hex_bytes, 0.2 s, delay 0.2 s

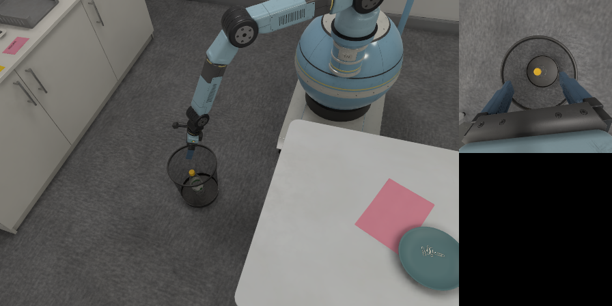R -317 1398 1018, -33 93 -12, -8 10 99, 94. Camera 1797, -7 82 57, 100 8 0

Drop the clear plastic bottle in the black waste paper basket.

83D7EB6997F57EF7FE010
